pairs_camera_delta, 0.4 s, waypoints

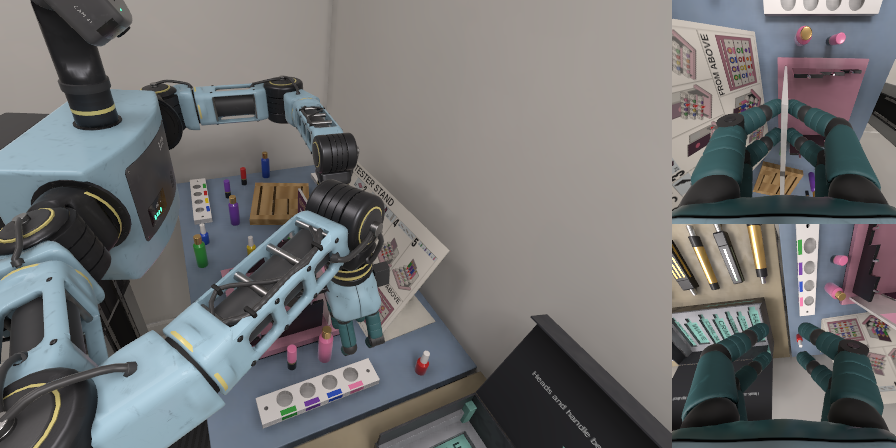R 26 158 544, 7 76 65, -29 -61 74, 29, tips 19 -23 131, 19 23 131, -19 23 131, -19 -23 131. L -13 48 782, -5 79 61, -92 20 -33, 0, tips 19 8 130, 19 -7 130, -19 -8 130, -19 8 130. Base. Camera 767, 7 -79 -61

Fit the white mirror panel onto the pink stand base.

R: position x=+0 y=+0 z=+0 rotation rx=-0.1 ry=+0.0 rz=+0.0 grip=-1 thumb thumb_x=+0 thumb_y=+0 thumb_z=+0 index index_x=+0 index_y=+0 index_z=+0 middle middle_x=+0 middle_y=+0 middle_z=+0 ring ring_x=+0 ring_y=+0 ring_z=+0 | L: position x=+1 y=+10 z=+5 rotation rx=-0.3 ry=+0.1 rz=-0.1 thumb thumb_x=+0 thumb_y=-18 thumb_z=-9 index index_x=+0 index_y=+30 index_z=-21 middle middle_x=+0 middle_y=+30 middle_z=-20 ring ring_x=+0 ring_y=-30 ring_z=-20 | base forward=+0 left=+0 turn_left=+0.0
